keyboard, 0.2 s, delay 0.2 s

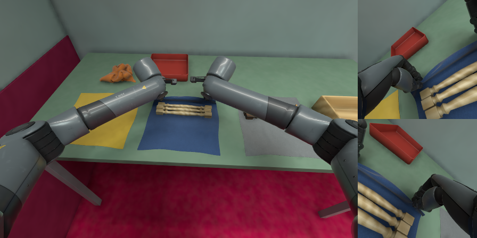R 125 492 568, 0 100 -2, 6 2 100, 0, tips 15 40 124, 24 49 124, 6 50 125, -13 48 121. L -79 501 577, 2 100 -2, -6 -2 -100, 0, tips 16 -39 124, 24 -53 126, 6 -52 125, -13 -48 121. Base. Head 0 49. Camera 537, 0 75 66, 100 0 0

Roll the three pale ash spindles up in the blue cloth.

L> r1 s1
